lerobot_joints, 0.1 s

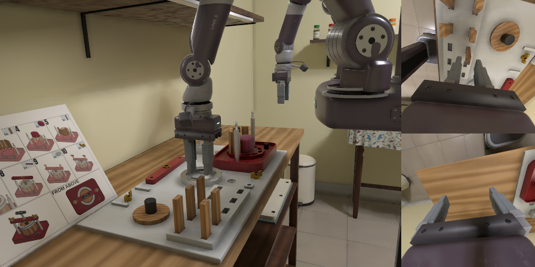R joints 43 23 21 108 0 28 -43, 323 -432 1029, 0 0 -100, 0 100 0, 94. L joints 24 23 35 101 0 20 -115, 375 330 975, 1 0 -100, 100 -1 1, 31. Torso joints 815. Base. Camera 80 936 1222, 42 -88 -24, -91 -42 -5
{"right_j1.pos": 42.9, "right_j2.pos": 23.3, "right_j3.pos": 20.5, "right_j4.pos": 107.7, "right_j5.pos": 0.0, "right_j6.pos": 28.5, "right_j7.pos": -42.9, "right_grip.pos": 100, "left_j1.pos": 24.2, "left_j2.pos": 22.7, "left_j3.pos": 35.2, "left_j4.pos": 101.4, "left_j5.pos": -0.1, "left_j6.pos": 20.2, "left_j7.pos": -114.5, "left_grip.pos": 33, "t1.pos": 815.0, "forward.pos": 0.0, "left.pos": 0.0, "turn_left.pos": 0.0}

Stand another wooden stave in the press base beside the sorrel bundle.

{"right_j1.pos": 42.9, "right_j2.pos": 23.3, "right_j3.pos": 20.5, "right_j4.pos": 107.7, "right_j5.pos": -0.1, "right_j6.pos": 28.5, "right_j7.pos": -42.8, "right_grip.pos": 100, "left_j1.pos": 24.2, "left_j2.pos": 23.8, "left_j3.pos": 35.7, "left_j4.pos": 100.9, "left_j5.pos": -0.2, "left_j6.pos": 19.2, "left_j7.pos": -113.4, "left_grip.pos": 33, "t1.pos": 814.9, "forward.pos": 0.1, "left.pos": -0.1, "turn_left.pos": 0.0}
